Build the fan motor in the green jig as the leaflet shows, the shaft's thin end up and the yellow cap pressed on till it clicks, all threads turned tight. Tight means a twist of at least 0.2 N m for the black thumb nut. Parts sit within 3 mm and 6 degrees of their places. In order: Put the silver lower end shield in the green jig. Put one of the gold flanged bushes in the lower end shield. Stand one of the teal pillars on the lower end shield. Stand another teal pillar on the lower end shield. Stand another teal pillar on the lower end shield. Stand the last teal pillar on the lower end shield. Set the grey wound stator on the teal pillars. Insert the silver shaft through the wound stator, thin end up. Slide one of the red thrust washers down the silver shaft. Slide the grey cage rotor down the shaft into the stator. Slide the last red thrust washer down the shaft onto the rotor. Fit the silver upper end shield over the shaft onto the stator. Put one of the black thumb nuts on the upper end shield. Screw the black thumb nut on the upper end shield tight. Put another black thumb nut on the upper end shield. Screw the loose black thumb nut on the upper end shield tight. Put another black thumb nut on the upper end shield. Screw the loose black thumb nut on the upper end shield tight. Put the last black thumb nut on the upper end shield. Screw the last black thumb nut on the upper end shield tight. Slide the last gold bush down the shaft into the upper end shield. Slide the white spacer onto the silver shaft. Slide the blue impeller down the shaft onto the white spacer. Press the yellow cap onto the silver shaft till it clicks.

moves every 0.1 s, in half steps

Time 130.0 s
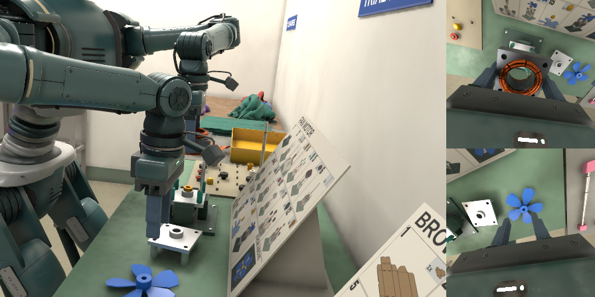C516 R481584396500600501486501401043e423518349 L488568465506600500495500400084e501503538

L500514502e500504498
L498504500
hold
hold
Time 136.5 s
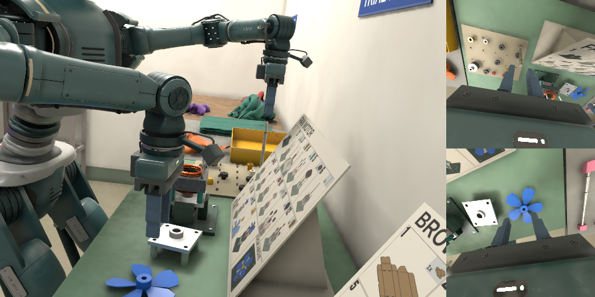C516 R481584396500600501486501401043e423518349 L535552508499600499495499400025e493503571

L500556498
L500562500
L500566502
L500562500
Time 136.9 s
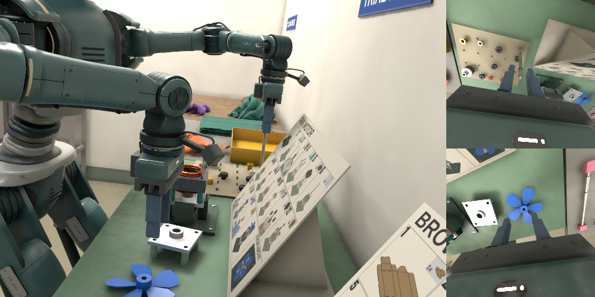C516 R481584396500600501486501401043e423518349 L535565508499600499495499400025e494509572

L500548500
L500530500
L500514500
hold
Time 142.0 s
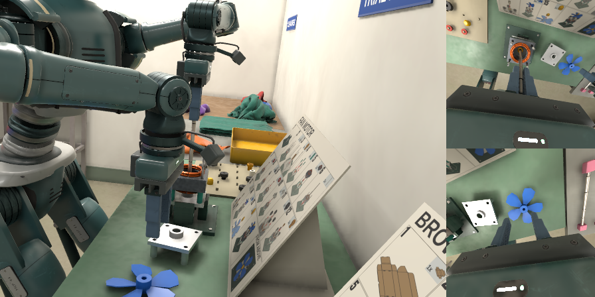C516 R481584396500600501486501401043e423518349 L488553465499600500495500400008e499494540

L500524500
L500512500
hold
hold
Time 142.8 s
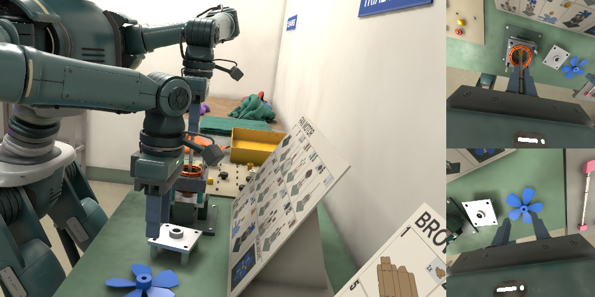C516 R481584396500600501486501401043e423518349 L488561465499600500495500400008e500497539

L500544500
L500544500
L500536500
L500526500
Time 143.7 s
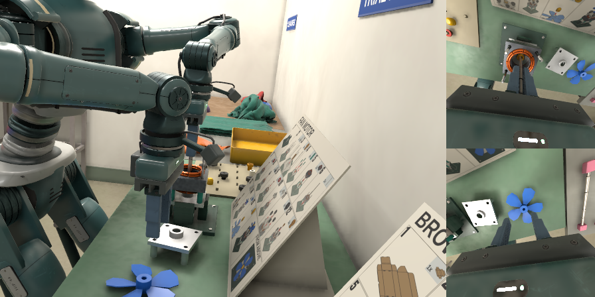C516 R481584396500600501486501401043e423518349 L488572465499600500495500400008e501503538

L500500500500500500509
hold
hold
L500496500
L500478500
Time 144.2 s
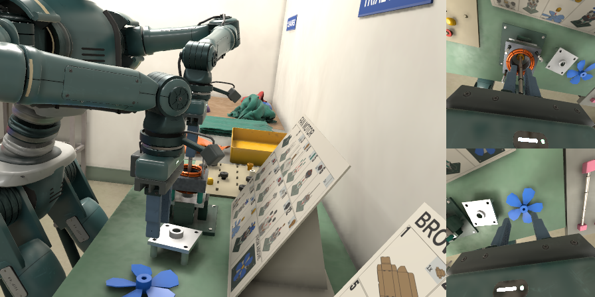C516 R481584396500600501486501401043e423518349 L488572465499600500495500400017e501503538

L500454500
L500434500
L500424500
L501436506
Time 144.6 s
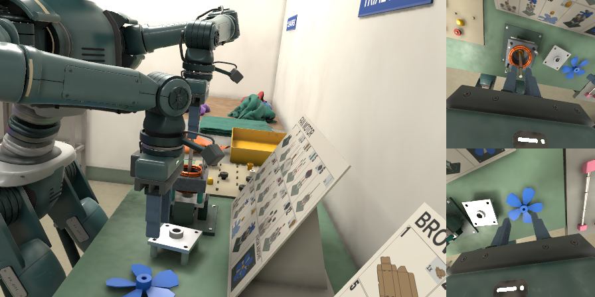C516 R481584396500600501486501401043e423518349 L488561465499600500495500400017e500497540

L501456516500502500518
L503478543
L505498570500504500500e492498572
L507518590e487508591
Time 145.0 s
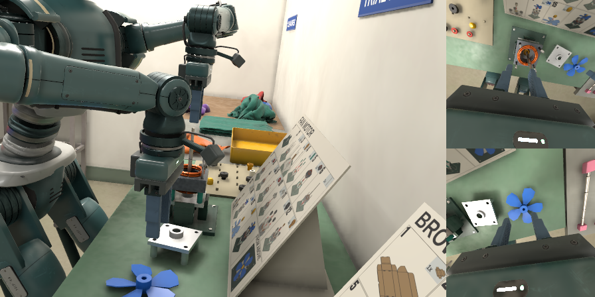C516 R481584396500600501486501401043e423518349 L489554474500600500493500400035e498494549

L509532603500504502500e481522600
L509544605502504502500
L508550601502504500500
L506556596500506500500
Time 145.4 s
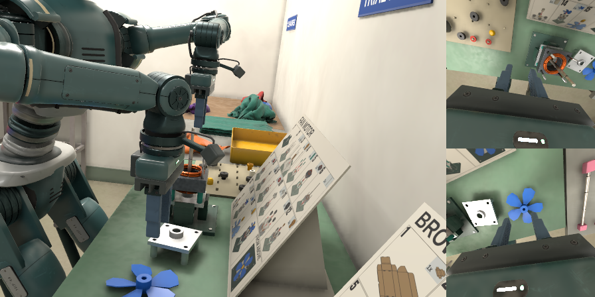C516 R481584396500600501486501401043e423518349 L490562495499600499490499400035e493501571

L507562592500506500500
L508570588
L507576582502504500500e452534571
L506584574502504500500
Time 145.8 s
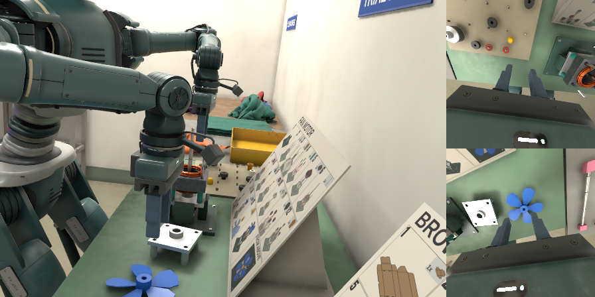C516 R481584396500600501486501401043e423518349 L492577514499600499487499401035e483510589

L506588562502504498500
L503586543500504498500
L502578527500504500500
L502558512
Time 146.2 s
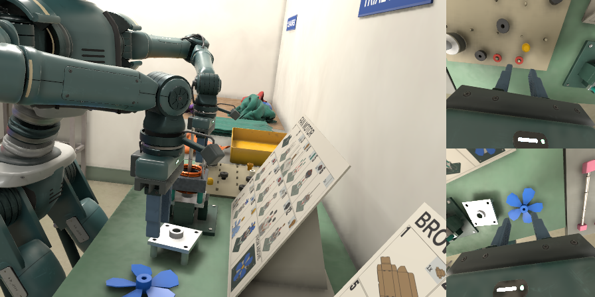C516 R481584396500600501486501401043e423519349 L492595524499600499484499401035e478518595

L502538502
L500518498
hold
hold
L500500500
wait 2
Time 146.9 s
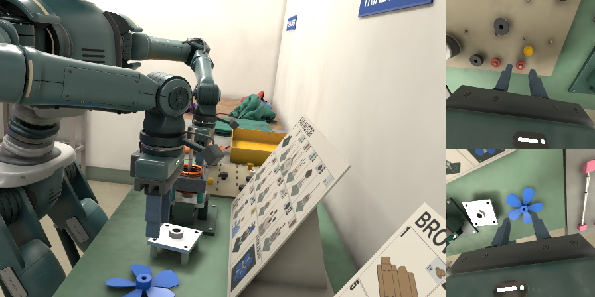C516 R481584396500600501486501401043e423519349 L493600524499600499484499401035e478520594

hold
L500518500
L500536500500500498500
L498538500
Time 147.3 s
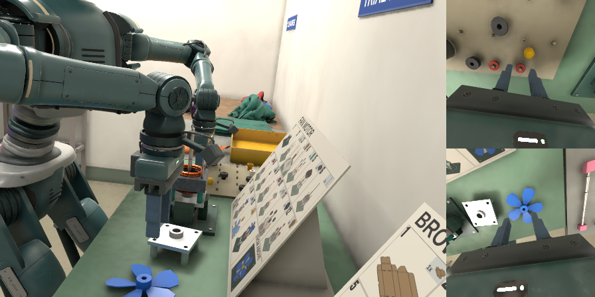C516 R481584396500600501486501401043e423519349 L493604524499600500484499401035e479522594

L498528500
L500516500
hold
hold
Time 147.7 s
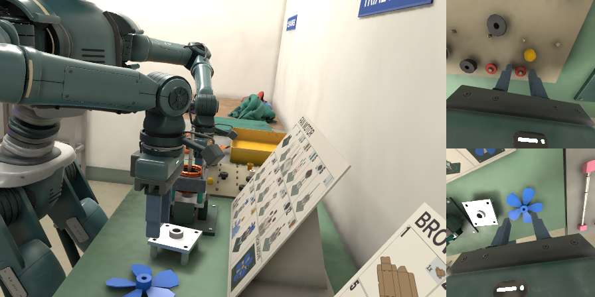C516 R481584396500600501486501401043e423519349 L492608524500600500484499401035e479524593

L500498500500500500465
hold
hold
hold
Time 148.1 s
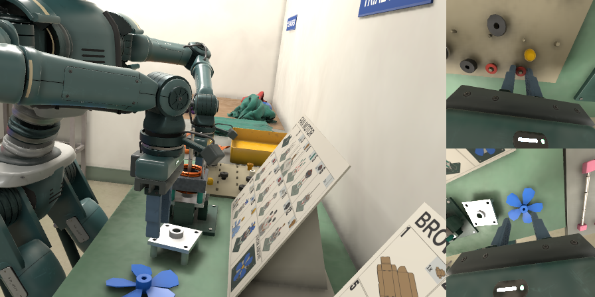C516 R481584396500600501486501401043e423519349 L492608524500600500484499401021e479524593

hold
hold
L500478500
L500452498e497472504
L500424486
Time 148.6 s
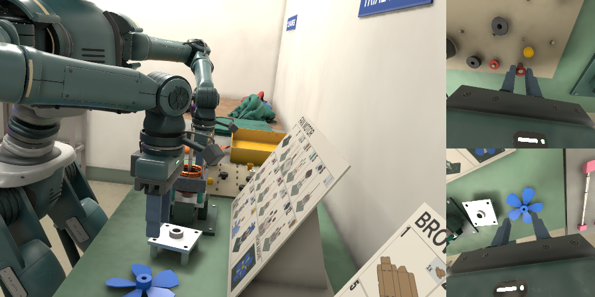C516 R481584396500600501486501401043e423519349 L493601524500600499484499401021e479521594

L499406471
L495402455
L495404442
L495410432
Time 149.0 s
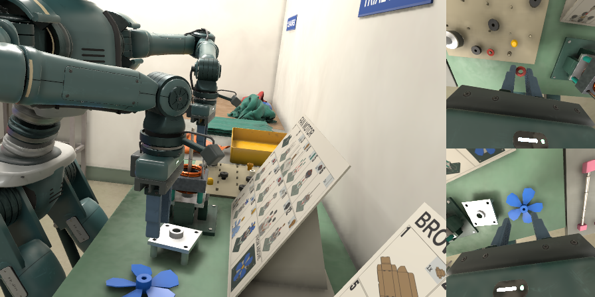C516 R481584396500600501486501401043e423518349 L492580514500600500484500401021e483513589

L494418424
L493422418e543448422
L494426416
L494430412
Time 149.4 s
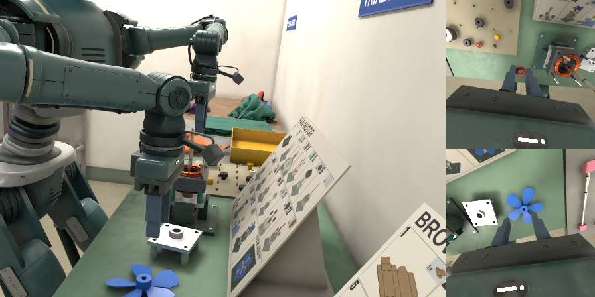C516 R481584396500600501486501401043e423518349 L490564497500600500484500401021e492502574

L493434410
L493438408
L493442406
L492452412e509466410
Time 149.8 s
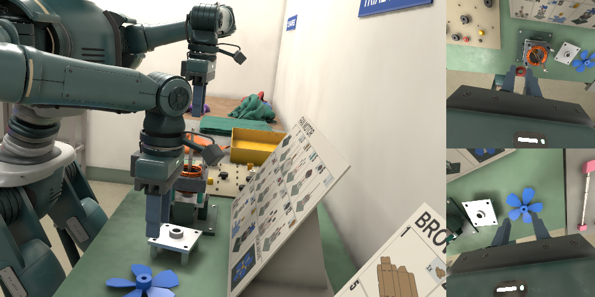C516 R481584396500600501486501401043e423518349 L489551477499600500484500401021e497495554

L493464422e503472421
L496480440
L498498461
L501514482
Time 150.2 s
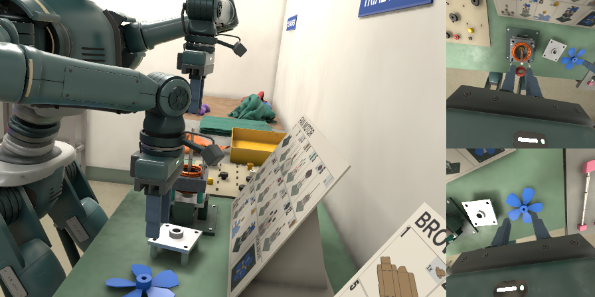C516 R481584396500600501486501401043e423518349 L488548466500600500484500401021e498491541

L499522494
L500516500
hold
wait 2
L500500500
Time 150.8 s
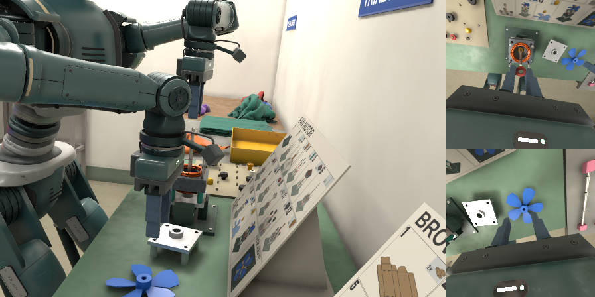C516 R481584396500600501486501401043e423518349 L488550465500600500484500401021e498493540

hold
hold
L498520500
L498538500
L500540502
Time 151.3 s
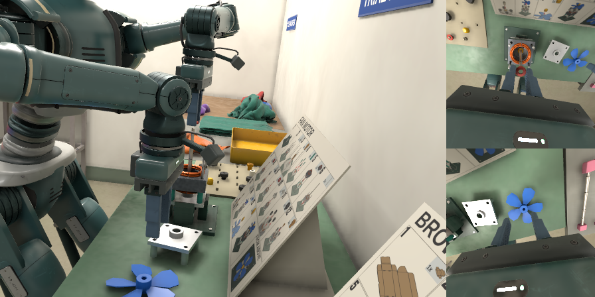C516 R481584396500600501486501401043e423518349 L488555465500600500484500401021e499494540

L500534500
L500536500
L500544500
L500548500
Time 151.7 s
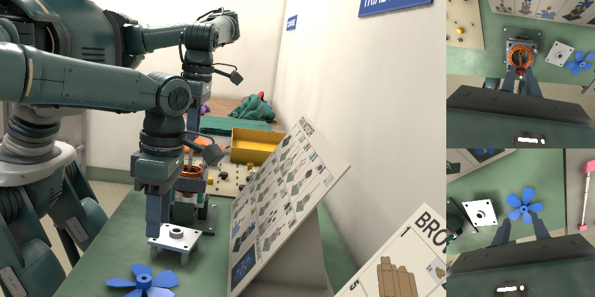C516 R481584396500600501486501401043e423518349 L488564465500600500484500401021e500499539

L500550500
L500550500500502500500e503518492
L500548500
L500542500500500500500
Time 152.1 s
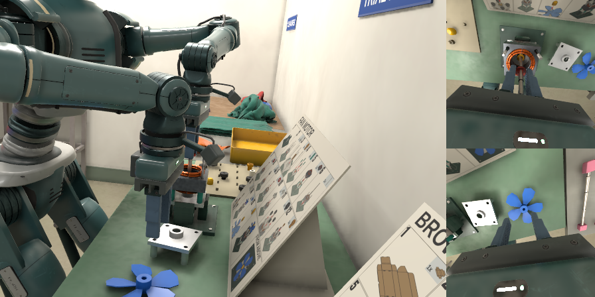C516 R481584396500600501486501401043e423518349 L488574465499600500483500401021e501503538

L500532500
L500518500
hold
hold
hold
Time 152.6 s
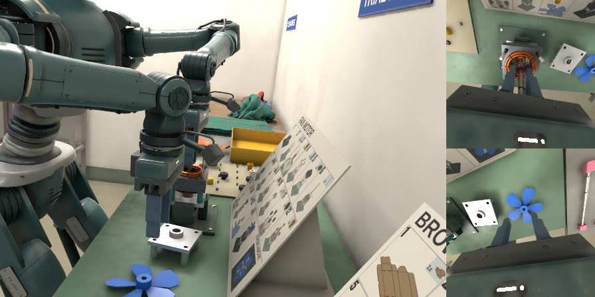C516 R481584396500600501486501401043e423518349 L488577465499600500483500401021e502506538

L500500500500500500510
L500500500500500500509
hold
hold
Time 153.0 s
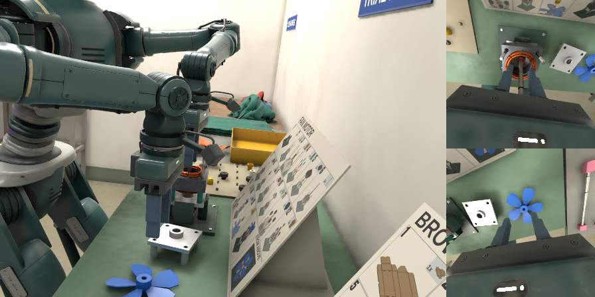C516 R481584396500600501486501401043e423518349 L488577465499600500483500401031e502506538

L500486500
L500464500
L500440500
L500422498
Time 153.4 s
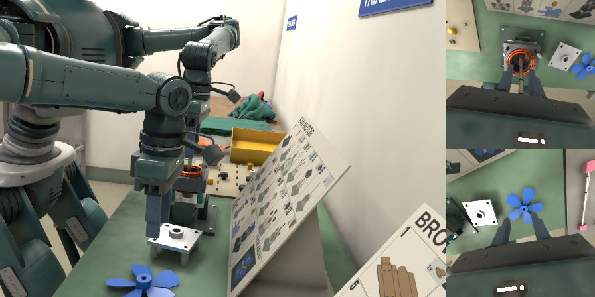C516 R481584396500600501486501401043e423518349 L488572465499600500483500401030e501502539

L500418498
L500428500
L500446512
L503462529
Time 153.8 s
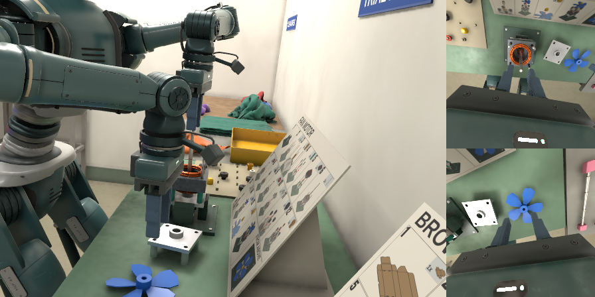C516 R481584396500600501486501401043e423518349 L488555466500600500483500401030e499495540

L509478556500500500503
L512492585e487496589
L515502604e480504608
L514508610e473516613
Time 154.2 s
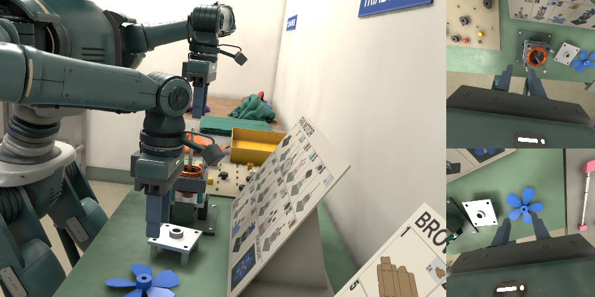C516 R481584396500600501486501401043e423518349 L490552479500600500483500401033e496495558

L514514610e465522612
L514520610e456526608
L514522610e446528607
L514524610
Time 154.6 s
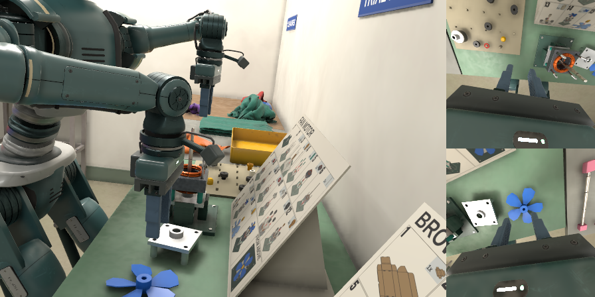C516 R481584396500600501486501401043e423518349 L493556506500600499483499401033e487500581

L515528608
L515532608
L515534606
L515536606
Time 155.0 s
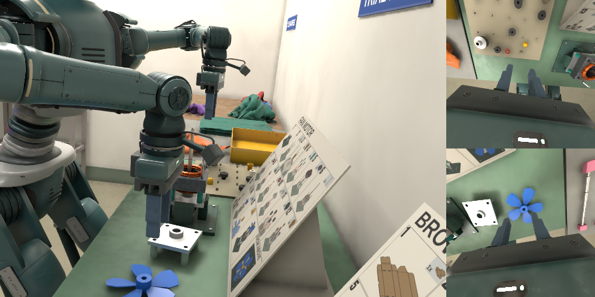C516 R481584396500600501486501401043e423518349 L496563529500600499483499401033e471509600

L515542604
L514546602
L512554597
L513562593
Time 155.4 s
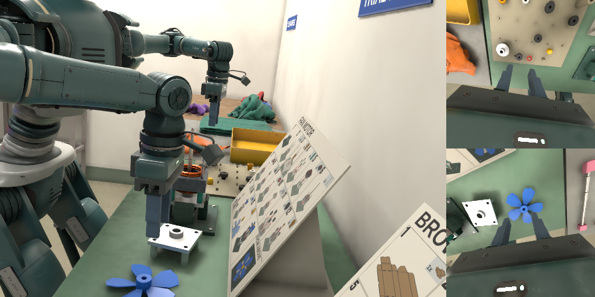C516 R481584396500600501486501401043e423518349 L499571548499600499483499401033e453516610

L510566577
L508570552
L505562529
L502546512
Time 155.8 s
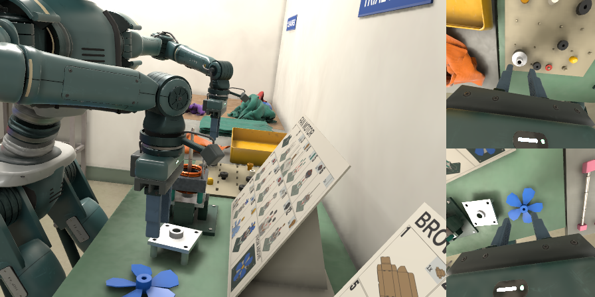C516 R481584396500600501486501401043e423518349 L501586562499600499483499401033e446519613

L500526502
hold
hold
hold
hold
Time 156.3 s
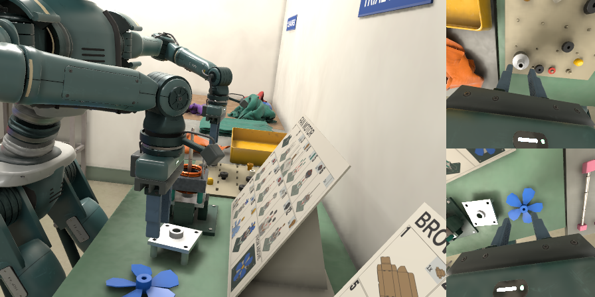C516 R481584396500600501486501401043e423518349 L501590563500600499483499401033e447519612

hold
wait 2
L500522500
L500542500
L500544500
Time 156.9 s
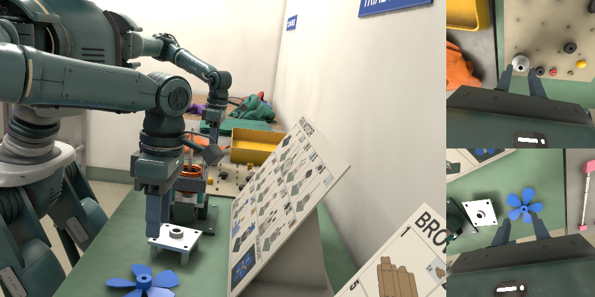C516 R481584396500600501486501401043e423518349 L501595563500600499483499401033e448520612

L500532500
L498518500
hold
L500500500
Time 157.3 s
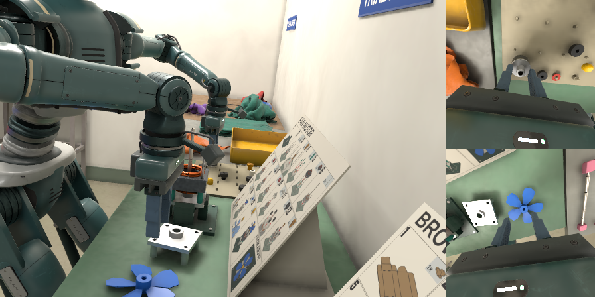C516 R481584396500600501486501401043e423518349 L501599563500600499483499401033e449520612

L500498500500498502467
hold
L500500500500500500500
hold
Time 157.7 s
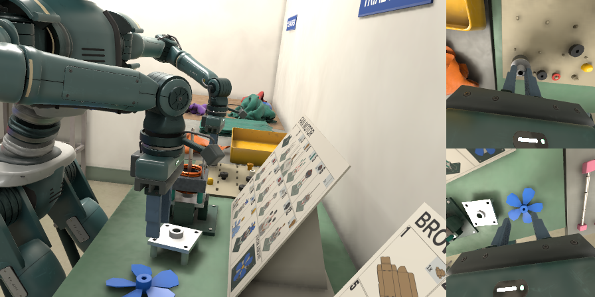C516 R481584396500600501486501401043e423518349 L501599563499600499484499401018e449520612

hold
hold
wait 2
L500480500
L501454496
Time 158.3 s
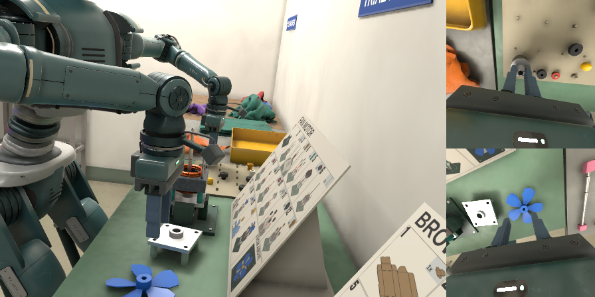C516 R481584396500600501486501401043e423518349 L501596563499600499484499401017e449520612

L500428478
L495412459e512484498
L492412440
L492418428
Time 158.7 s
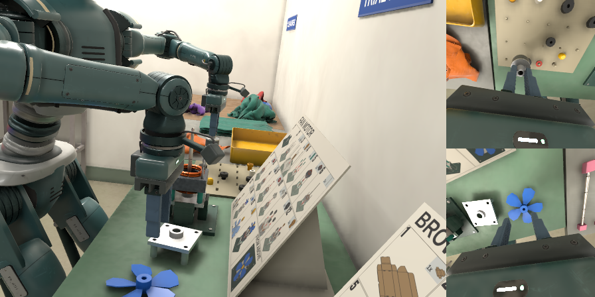C516 R481584396500600501486501401043e423518349 L500581555499600499484499401017e451517611

Re500500498 L491428419e557474475
L490432415e564464468
L488438411
L487442409
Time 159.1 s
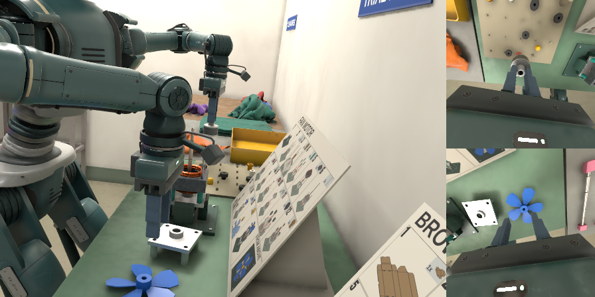C516 R481584396500600501486501401043e423518349 L497565535499600500484500401017e464511605

L487444405
L487448405
L488450403
L488452403e562454419
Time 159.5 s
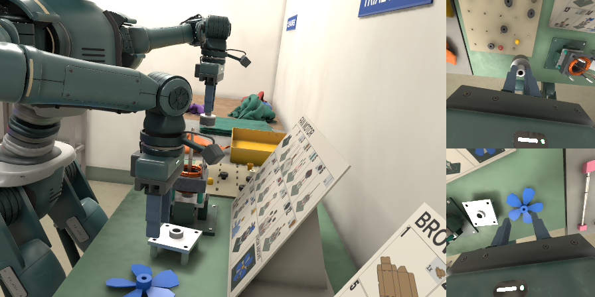C516 R481584396500600501486501401043e423518349 L494554514499600500484500401017e480503591

L488454401e555452414
L488456401e548456409
L486458400e540460405
L486460398e534464402
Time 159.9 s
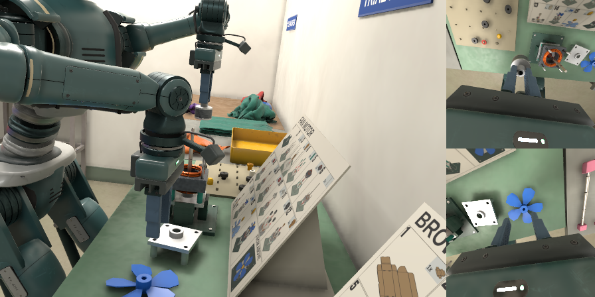C516 R481584396500600501486501401043e423518349 L492545493499600501484500401017e491493571

L486462398e527466401
L486466398e519468400
L487472407e511476409
L489480419e505482420
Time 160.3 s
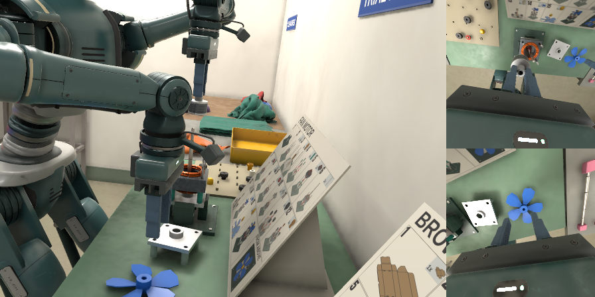C516 R481584396500600501486501401043e423518349 L489539472499600501484500401017e495487550

L494492440e502490441
L496502463
L499514484
L499520496
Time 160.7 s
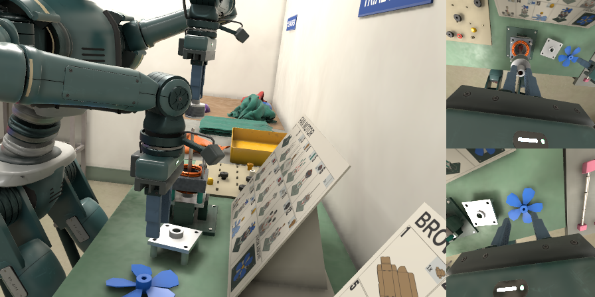C516 R481584396500600501486501401043e423518349 L488540465499600500484500401017e496486540

L500514500
hold
hold
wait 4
L502512500
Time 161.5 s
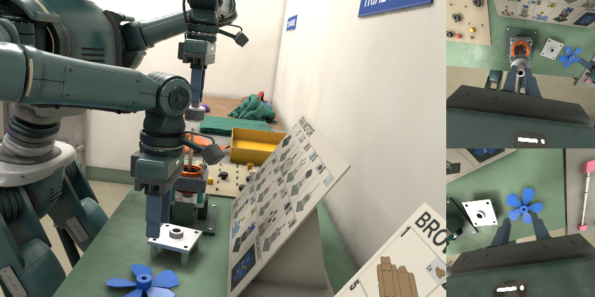C516 R481584396500600501486501401043e423518349 L488542465499600500484500401017e496487540

L504526501502500502500
L504532501
L502530500
L498540502
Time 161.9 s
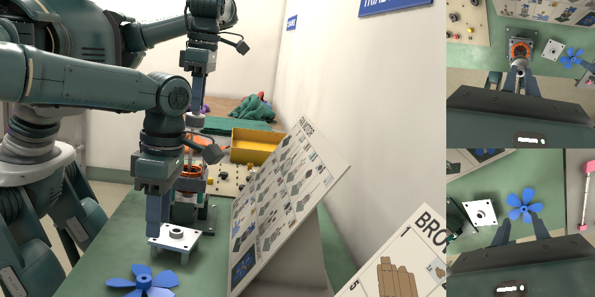C516 R481584396500600501486501401043e423518349 L489546465498600500484500401017e497490540

L498558502
L500548500
L500544500
L498544500e505516497
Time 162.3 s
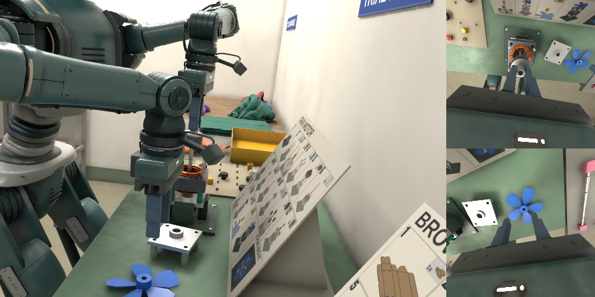C516 R481584396500600501486501401043e423518349 L489558465498600501484501401017e499495539

L500546500e505516495
L500546500e505520493
L500546500e507524497
L498546500e505522495
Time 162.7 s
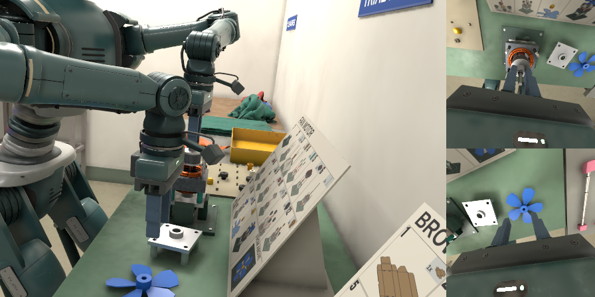C516 R481584396500600501486501401043e423518349 L488567465498600501484501401017e500500538

L498544500
L500538500
L500528500
L500514500
